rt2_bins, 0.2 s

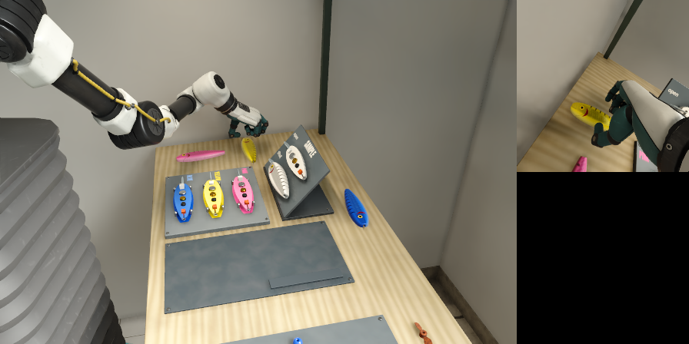R 555 -474 40, 17 4 -98, 24 -97 0, 31, tips 16 15 108, 16 79 108, 6 43 74, -10 40 66, -21 39 60. Base. Camera -608 -618 646, 84 9 -53, 8 -100 -4

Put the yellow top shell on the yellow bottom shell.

0 129 128 115 128 128 131 173 128 128 128 128 128 128 128 128 128 128 128 128 128 128 128 128 128 128
